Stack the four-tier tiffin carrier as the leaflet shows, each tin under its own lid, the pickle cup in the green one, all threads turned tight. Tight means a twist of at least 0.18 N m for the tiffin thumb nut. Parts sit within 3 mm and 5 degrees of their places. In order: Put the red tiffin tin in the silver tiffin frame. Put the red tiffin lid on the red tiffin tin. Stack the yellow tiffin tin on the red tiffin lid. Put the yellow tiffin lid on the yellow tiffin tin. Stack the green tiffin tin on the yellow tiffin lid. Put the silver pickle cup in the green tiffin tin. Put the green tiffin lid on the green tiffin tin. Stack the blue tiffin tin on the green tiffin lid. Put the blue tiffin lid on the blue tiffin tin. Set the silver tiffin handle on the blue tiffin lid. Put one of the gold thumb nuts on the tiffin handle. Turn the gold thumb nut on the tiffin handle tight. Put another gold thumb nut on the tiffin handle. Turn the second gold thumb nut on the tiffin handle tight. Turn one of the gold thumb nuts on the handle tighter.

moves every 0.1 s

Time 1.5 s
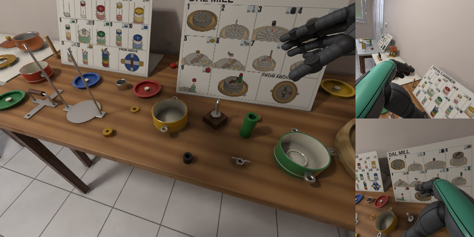C547 R545530312425561524531501595096t515488623i521606624m504606625r487607622l472604602e615564237 L418483334527559576584525451096t515512623i521394624m504394625r487393622l472396602e377524255 E507533

hold
E490499
E466498
E432495
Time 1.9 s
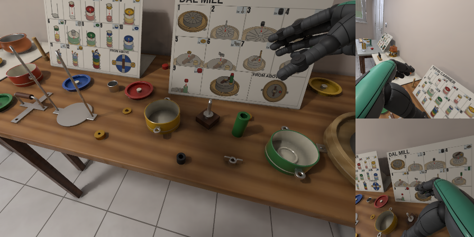C547 R538530315423561519524501597096t515488623i521606624m504606625r487607622l472604602e614564245 L410483328521559578587525457096t515512623i521394624m504394625r487393622l472396602e376524246 E503533

E401493
E381492
E379492
E396493
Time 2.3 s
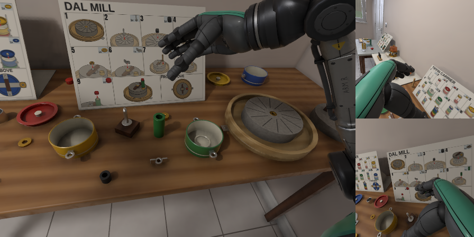C543 R493531322423561482477501597096t515488623i521606624m504606625r487607622l472604602e593565294 L374484275484559579597525501096t515512623i521394624m504394625r487393622l472396602e380525187 E475531

E428495
hold
hold
hold
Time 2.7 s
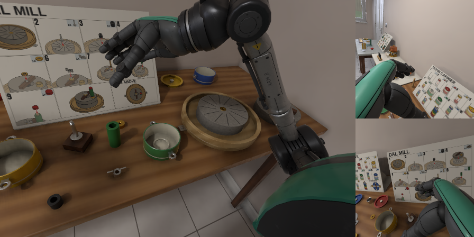C541 R476532319428561468460501592096t515488623i521606624m504606625r487607622l472604602e579566310 L366485251469559575595525519096t515512623i521394624m504394625r487393622l472396602e389526165 E464530

hold
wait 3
E509500
E532499
E565498
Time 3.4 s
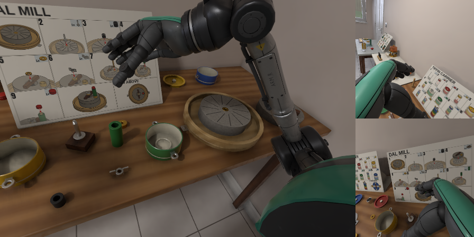C541 R479532320427561470463501593096t515488623i521606624m504606625r487607622l472604602e581566307 L367485256472559576596525516096t515512623i521394624m504394625r487393622l472396602e387526169 E466530

E599496
E625495
E637495
E635495
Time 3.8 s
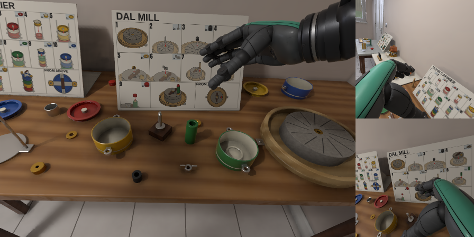C543 R517531320421561500501501600096t515488623i521606624m504606625r487607622l472604602e607566270 L389484304503559581594525478096t515512623i521394624m504394625r487393622l472396602e374525216 E489529

E619496
E590497
hold
hold
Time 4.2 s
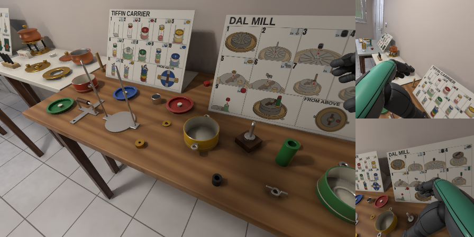C541 R561532300431561538549501587096t515488623i521606624m504606625r487607622l472604602e615566213 L440485347541559570573525436096t515512623i521394624m504394625r487393622l472396602e385526277 E518528

hold
hold
hold
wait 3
Lt500504499i500495498m500498499
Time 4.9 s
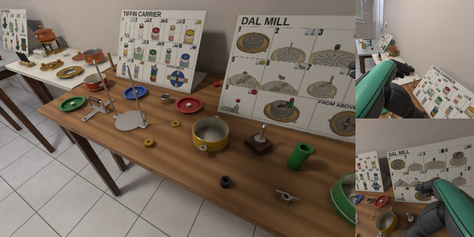C541 R563532299432561540551501586096t515488623i521606624m504606625r487607622l472604602e615566210 L444485348543559568571525434096t515512623i521394624m504394625r487393622l472396602e387526280 E520528

Lt498512494i500491495m500491495r500495497l500498498
Lt501518489i500481487m500483489r500487492l499491494
Lt501518486i500481485m500482487r500484489l499487490
Lt502513489i500486488m500489491r500484488l497482483
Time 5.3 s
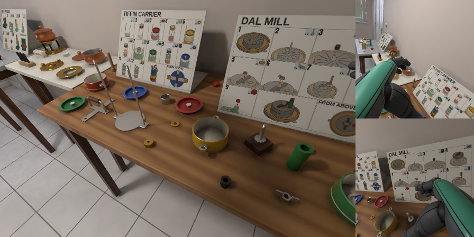C541 R563532299432561540551501586096t515488623i521606624m504606625r487607622l472604602e615566210 L444485348543559568571525434096t516532610i521375611m504376613r487379612l471386595e387526280 E520528

Lt500507494i500493493m500492493l498487487
Lt499502497r500493494
Ll499496495
B500501500
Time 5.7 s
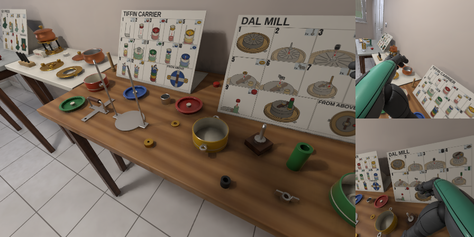C541 R563532299432561540551501586096t515488623i521606624m504606625r487607622l472604602e615566210 L444485348543559568571525434096t515536606i521370607m504370608r487370605l469376584e387526280 E520528

B502507501
B505518504
B508531506
L494503504 B511542508
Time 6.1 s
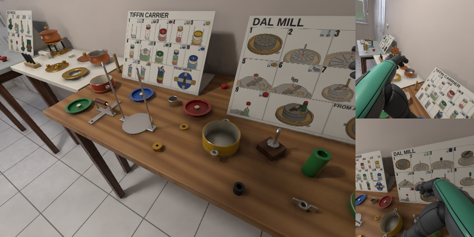C541 R563532299431561540551501586096t515488623i521606624m504606625r487607622l472604602e616566209 L444485348543559569571525434096t515536606i521370607m504370608r487369604l469376584e388526279 E520528

B514550510
B516556512
B516561512
B516562512
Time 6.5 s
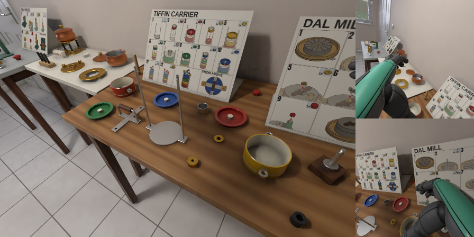C541 R563532299432561540551501586096t515488623i521606624m504606625r487607622l472604602e618566208 L444485348543559568571525434096t515536606i521370607m504370608r487369604l469376584e390526278 E520528

B516561512
B515557512
B514551510
B512542508
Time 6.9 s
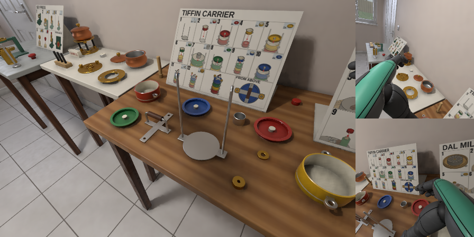C541 R563532299432561540551501586096t515488623i521606624m504606625r487607622l472604602e618566208 L444485348543559568571525434096t515536606i521370607m504370608r487369604l469376584e390526278 E520528

B508531506
B505518504
hold
hold
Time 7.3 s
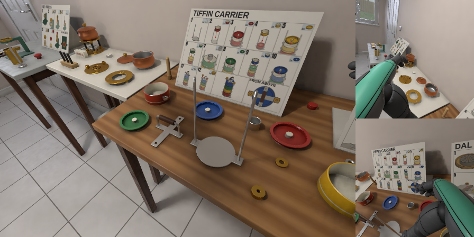C541 R563532299432561540551501586096t515488623i521606624m504606625r487607622l472604602e615566210 L444485348543559568571525434096t515536606i521370607m504370608r487369604l469376584e387526279 E520528

hold
hold
hold
L500503503499502503500t500497504i500504504m500504504r500504504l502504505
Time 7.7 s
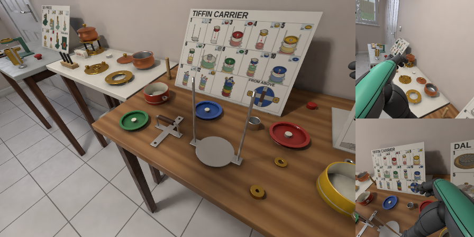C541 R563532299432561540551501586096t515488623i521606624m504606625r487607622l472604602e615566210 L444485348543559568571525434096t515536606i521370607m504370608r487369604l469376584e387526280 E520528

L504506505499504506500t500491508i500509508m500509508r500509508l503509509
L507510508498506510500t500489509i500512510m500512510r500512510l502511511
L508513511497508513500t500491507i500512509m500512509r500512509l501504504
L508515513496509515500t500493505i500506504m500506504r500506504l500504503
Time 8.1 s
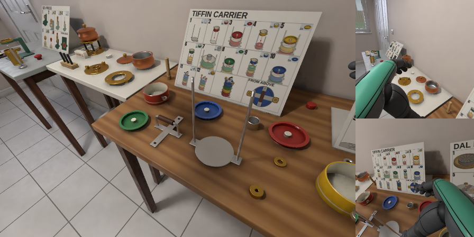C541 R563532299432561540551501586096t515488623i521606624m504606625r487607622l472604602e615566210 L446490352539569561559533426096t515524616i521384618m504384620r487383616l472385594e387527280 E520528

L509516514496509516500t500495503i500504502m500504502r500504502l500503502
L509516513497510516500t500499501i500504502
L510516513497510515500t501493502i500510504m500506502
L509515513497509515500t500503498i500499500m500500501
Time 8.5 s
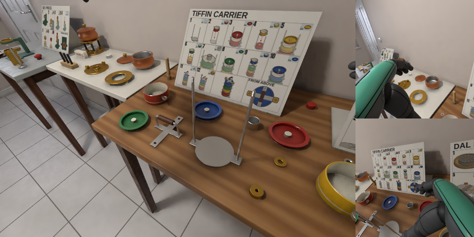C541 R563532299432561540551501586096t515488623i521606624m504606625r487607622l472604602e615566210 L450498358530580552539540417096t515518619i521391622m504388621r487385617l472388596e389528283 E520528

L509516513497509515500t500499500i500498499m500499500
L509516513496510516500t500502499i500495498
L509516513496510516500t502500500m500499499
L510516513497509515500t500501500
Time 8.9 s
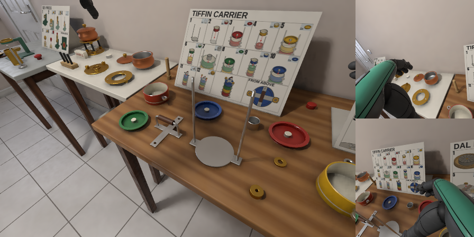C541 R563532299432561540551501586096t515488623i521606624m504606625r487607622l472604602e615566210 L453505363517588544516542411096t516520618i521386620m504386621r487385617l472388597e393528287 E520528

L510517513497509515500
L510519512497509515500
L510521512497510515500
L509524513497511513500
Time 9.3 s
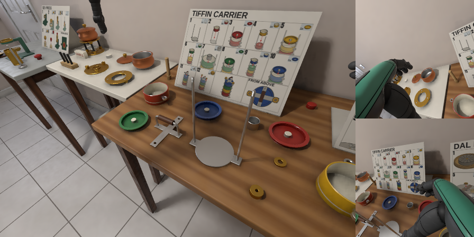C541 R563532299432561540551501586096t515488623i521606624m504606625r487607622l472604602e615566210 L457514369502592538494538408096t515520619i521386620m504386621r487385617l472388597e396529291 E520528

L509527514497513510500
L509532515497515506500e498506498
L509535515497517503500e494508495
L508538515497518502500e494509495
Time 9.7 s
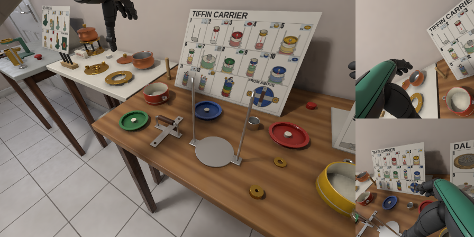C541 R563532299432561540551501586096t515488623i521606624m504606625r487607622l472604602e615566210 L461526374501594534473533410096t515520619i521386620m504386621r487385617l472388597e396532291 E520528

L508541516496518502500e497510497
L509541516496518502500
L510542515497518501500
L509543515497518501500
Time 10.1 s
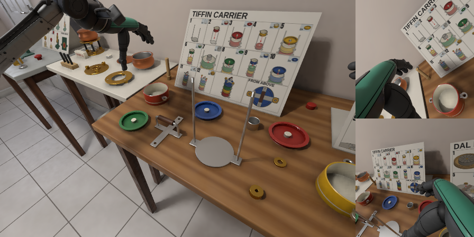C541 R563532299432561540551501586096t515488623i521606624m504606625r487607622l472604602e615566210 L465547382507596527445526420096t515520619i521386620m504386621r487385617l472388597e396537291 E520528

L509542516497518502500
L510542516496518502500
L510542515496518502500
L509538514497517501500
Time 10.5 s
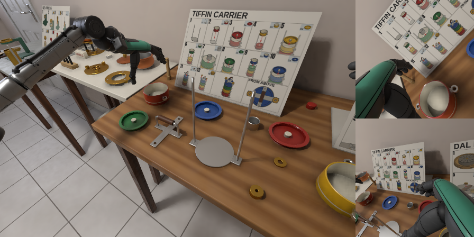C541 R563532299432561540551501586096t515488623i521606624m504606625r487607622l472604602e615566210 L469565388510598519425520437096t515520619i521386620m504386621r487385617l472388597e403543295 E520528

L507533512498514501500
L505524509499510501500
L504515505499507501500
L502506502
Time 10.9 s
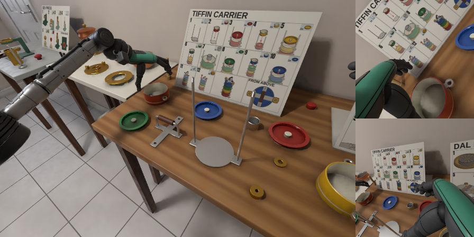C541 R563532299432561540551501586096t515488623i521606624m504606625r487607622l472604602e615566210 L472574391511598515417517447096t515520619i521386620m504386621r487385617l472388597e410547299 E520528

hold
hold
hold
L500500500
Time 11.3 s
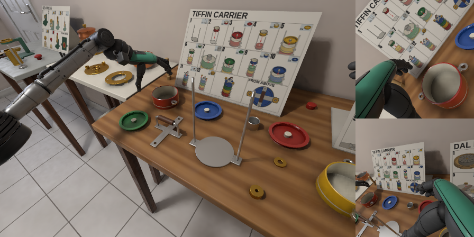C541 R563532299432561540551501586096t515488623i521606624m504606625r487607622l472604602e615566210 L472574392511598515417518447096t515520619i521386620m504386621r487385617l472388597e411547300 E520528

L501499499
L504496492
L507493485500499500500
L510490480500497500500e485494492
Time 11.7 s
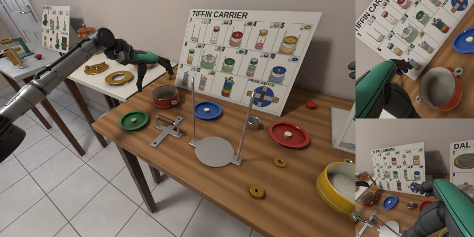C541 R563532299432561540551501586096t515488623i521606624m504606625r487607622l472604602e615566210 L473573388511598515417517447096t515520619i521386620m504386621r487385617l472388597e408547298 E520528

L512489477500497500500
L510490480500498500500
L507493486500499500500
L504497493
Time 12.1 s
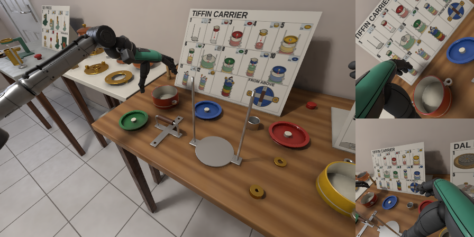C541 R563532299432561540551501586096t515488623i521606624m504606625r487607622l472604602e615566210 L478568380510598516419518444096t515520619i521386620m504386621r487385617l472388597e403544296 E520528

hold
hold
hold
L503506500498500504500
L507513501495500507500
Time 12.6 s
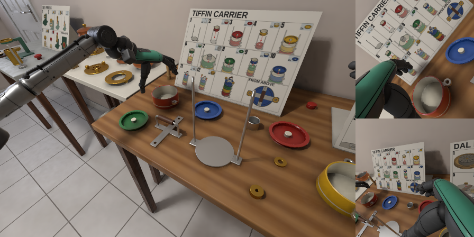C541 R563532299432561540551501586096t515488623i521606624m504606625r487607622l472604602e615566210 L478570380508599515419515444096t515520619i521386620m504386621r487385617l472388597e404544296 E520528

L510518503494500509500
L509520503494500509500
L506519501496500507500
L503518500498500503500
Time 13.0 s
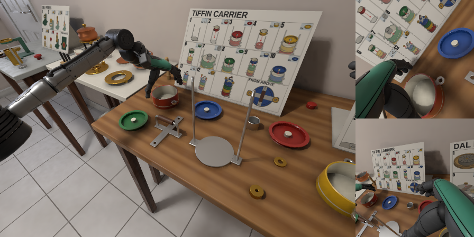C541 R563532299432561540551501586096t515488623i521606624m504606625r487607622l472604602e615566210 L481578380497600506418501443096t515520619i521386620m504386621r487385617l472388597e412545301 E520528

L501516500
L500514500500500500500
L500508500
hold
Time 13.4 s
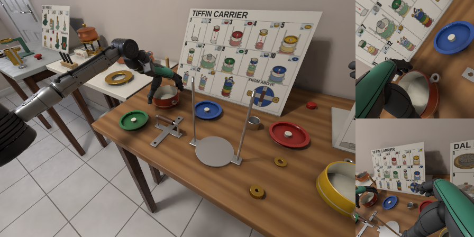C541 R563532299432561540551501586096t515488623i521606624m504606625r487607622l472604602e615566210 L482584381496600506418500443096t515520619i521386620m504386621r487385617l472388597e412547301 E520528

hold
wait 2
Lt500496502i500503502m500502502r500502501l500504503
Lt500494503i500506503m500505503r500504503l500506505
Li500506504m500505503
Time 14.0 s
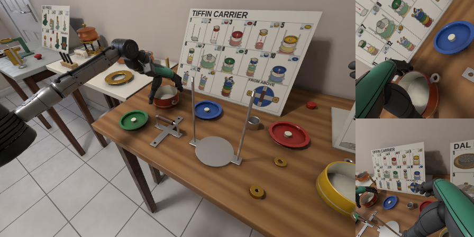C541 R563532299432561540551501586096t515488623i521606624m504606625r487607622l472604602e615566210 L482584381496600506418500443096t515517620i521389621m504388622r487387618l472392599e412547301 E520528

Lt500496502i500506503m500506503r500504503l500505503
Lt500497502i500505502m500505502r500506502l500505503
Li500505502m500505501r500506502
Lt500495502i500499500m500505501r500505501l500501501
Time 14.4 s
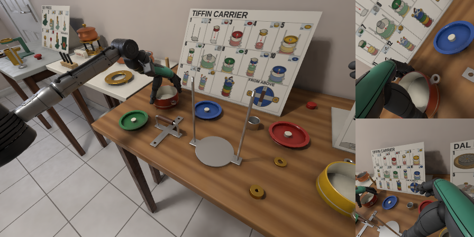C541 R563532299432561540551501586096t515488623i521606624m504606625r487607622l472604602e615566210 L482584381496600506418500443096t515513623i521395624m504395625r488395622l472398603e412547301 E520528

Lt500495502m500505500r500506500
Lm500505500l500501500
Li500503501m500501500l501503502
Lt500489502i500507502m500502500
Lt500481504i500510503m500505501
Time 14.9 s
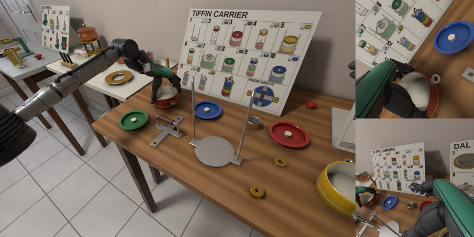C541 R563532299432561540551501586096t515488623i521606624m504606625r487607622l472604602e615566210 L482584381496600506418500443096t515510624i521396625m504397625r488400621l472400605e412547301 E520528

Lt500480504i500509503m500506501
Lt500479503i500512503m500512500r500505501l500501501
Lr500505501l500503502
Li499513503m500510500r500504501
Lt500477504r500502500
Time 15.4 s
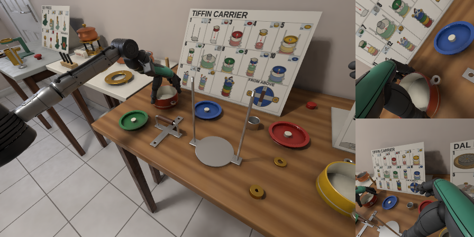C541 R563532299432561540551501586096t515488623i521606624m504606625r487607622l472604602e615566210 L482584381496600506418500443096t515510624i521398625m504400625r487402622l472404606e412547301 E520528

R501499500
R507496500500500497500
R514493500501500493500 Li500510502m501506500
R524488500501501488500
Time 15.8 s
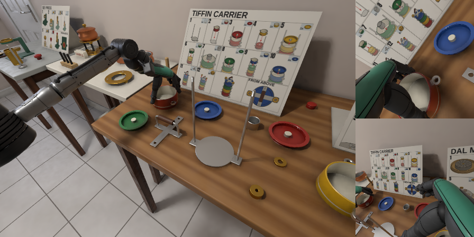C541 R567530299436565540551497586096t515488623i521606624m504606625r487607622l472604602e616564210 L482584381496600506418500443096t515511623i521398625m504400625r487402622l472404606e412547301 E520528

R533484501502502484500
R538482501502501482500
R539482501502501481500
R539482501502501481500e506482497
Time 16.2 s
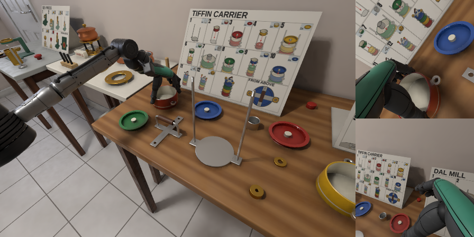C541 R584523299457579543550481585096t515488623i521606624m504606625r487607622l472604602e620555208 L482584381496600506418500443096t515511623i521398625m504400625r487402622l472404606e412547301 E520528

R539482501502501481500e505484497
R539482501502502481500e504485496
R539483501502502481500
R538483501502501481500
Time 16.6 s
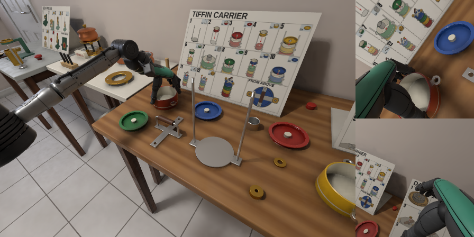C541 R602516300481587546544466583096t515488623i521606624m504606625r487607622l472604602e622549206 L482584381496600506418500443096t515511623i521398625m504400625r487402622l472404606e412547301 E520528

R538483501503501481500
R538483502503502481500 L500501500
R538484501502502481500 Li499509502r501502500
R533486501502501483500
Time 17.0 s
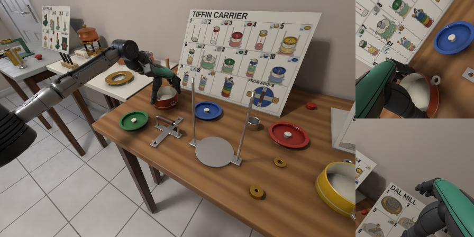C541 R619509300506587549533452581096t515488623i521606624m504606625r487607622l472604602e623544204 L482584381496600506418500443096t515511623i521398625m504400625r488402622l472404606e412547301 E520528

R527488501502501486500e501497498
R519492501501501491500e500499502
R512495501501501494500
hold
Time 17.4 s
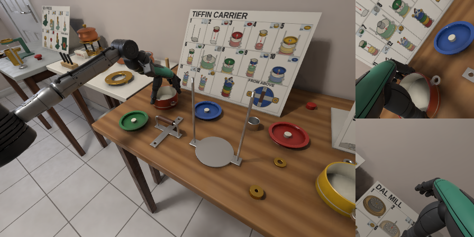C541 R627506301518585550528447580096t515488623i521606624m504606625r487607622l472604602e623543203 L482584381496600506418500443096t515511623i521398625m504400625r488402622l472404606e412547301 E520528

R501500500
hold
hold
L500496500
L500489499
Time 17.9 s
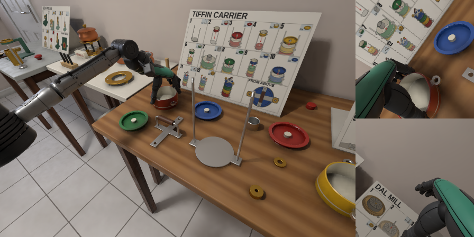C541 R627506301518585550528447580096t515488623i521606624m504606625r487607622l472604602e623543203 L482584381496600506418500443096t515511623i521398625m504400625r488402622l472404606e412547301 E520528

L499476499
L497465496500499500500
L494456491500495500500
L490452487500491500500t500475504i499508502m499507501
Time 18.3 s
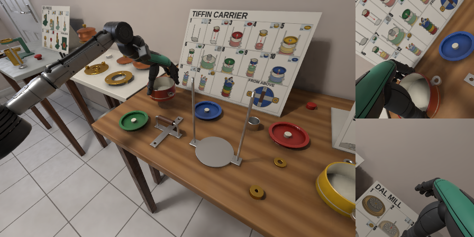C541 R627506301518585550528447580096t515488623i521606624m504606625r487607622l472604602e623543203 L480571379496600505419500441096t515511623i521398625m504400625r488402621l472404606e411543301 E520528

L487450485500490500500e487480495
L486450483500490501500
L486450482500490501500m500509500r500504501
L486449482500490500500
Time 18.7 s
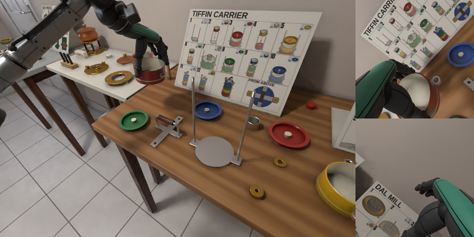C541 R627506301518585550528447580096t515488623i521606624m504606625r487607622l472604602e623543203 L475549372495600505429500429094t515508624i521399626m503399626r487401621l472404606e406535298 E520528

L486449482500489500500
L487450482500489500500
L487454484499491501500
L489459486499492501500
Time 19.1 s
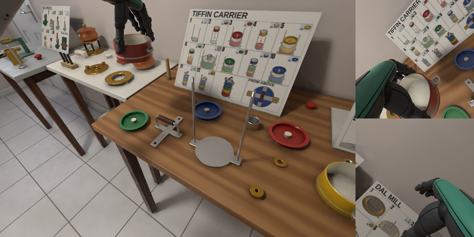C541 R627506301518585550528447580096t515488623i521606624m504606625r487607622l472604602e623543203 L469529364494600504441500419094t515508624i520399626m503399626r487401622l472404606e405528298 E520528

L492469489500494500500
L495480493500496500500e499489498
L497490496e500493499
hold
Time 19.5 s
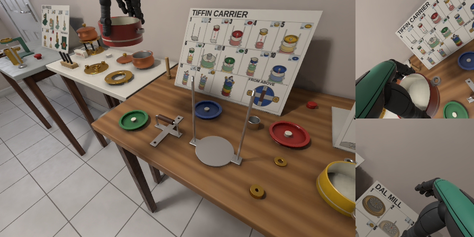C541 R627506301518585550528447580096t515488623i521606624m504606625r487607622l472604602e623543203 L466519361494600504447500415094t515508624i520399626m503399626r487401622l472404606e406524297 E520528

hold
Lt498478503i500506501m501509500r501503500
hold
L500499500 B498496500
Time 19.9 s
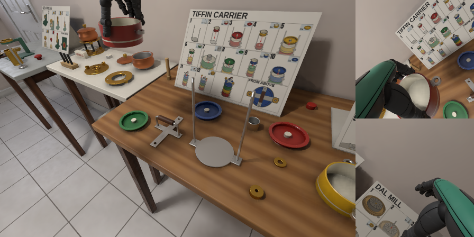C541 R627506301518585550528447580096t515488623i521606624m504606625r487607622l472604602e623543203 L466520361494600504446500416094t515508624i521399626m504399626r487401622l472404606e406524298 E520528

B496488500
B493479500
B490471499
B486464499
